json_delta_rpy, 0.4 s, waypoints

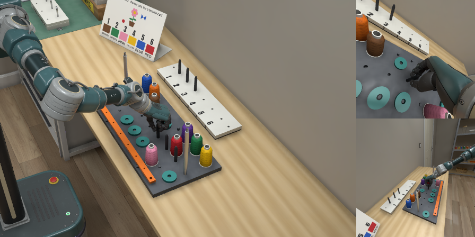R 456 -379 870, -1 1 -100, 99 -15 -1, 6, tips 15 35 125, 24 56 126, 6 55 126, -10 40 66, -22 39 59. Base. Camera -129 -1621 2140, 35 66 -67, 89 -45 2

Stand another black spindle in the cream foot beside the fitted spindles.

{"arm": {"position": {"x": -0.4, "y": 0.1, "z": 7.1}, "grip": 0.00, "thumb": {"thumb_x": 0.1, "thumb_y": 7.5, "thumb_z": -2.1}, "index": {"index_x": -1.1, "index_y": -4.9, "index_z": -1.1}, "middle": {"middle_x": 0.0, "middle_y": -1.5, "middle_z": -0.5}, "ring": {"ring_x": 0.0, "ring_y": 0.0, "ring_z": -3.0}, "little": {"little_x": 1.1, "little_y": 0.0, "little_z": -2.6}}}
